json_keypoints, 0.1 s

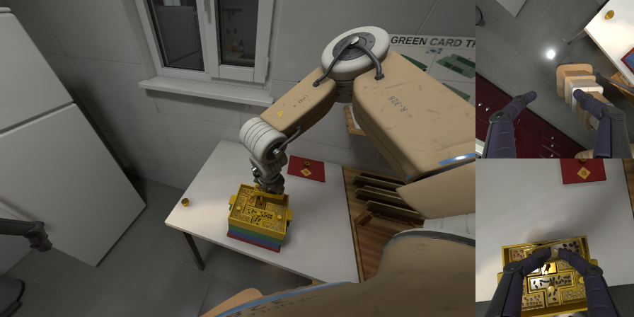R 369 -296 997, 24 -32 -92, -80 -61 0, 9, tips 0 -13 146, 0 12 146. L 340 265 1165, 0 0 -100, 0 -100 0, 59, tips 0 38 146, 0 -38 146. Base. Head -26 43. Camera 91 -36 1480, 66 -32 -68, -44 -90 0
{"right": {"points": [340.4, -257.8, 1106.9, 380.6, -287.4, 996.8, 357.9, -304.8, 996.9], "thumb": [0.0, -12.9, 145.8], "index": [0.0, 12.2, 146.2]}, "left": {"points": [340.8, 264.8, 1285.5, 340.4, 225.2, 1165.4, 340.4, 304.6, 1165.5], "thumb": [0.0, 38.5, 145.7], "index": [0.0, -37.5, 146.4]}, "base": [0.0, 0.0, 0.000], "head": [-0.450, 0.750]}

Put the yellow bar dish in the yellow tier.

{"right": {"points": [330.4, -262.1, 1090.3, 365.4, -297.6, 980.7, 348.5, -308.4, 980.7], "thumb": [0.0, 1.6, 139.6], "index": [0.0, -8.8, 136.3]}, "left": {"points": [340.9, 264.6, 1285.7, 340.7, 224.8, 1165.6, 340.7, 304.6, 1165.7], "thumb": [0.0, 38.7, 145.8], "index": [0.0, -37.6, 146.5]}}
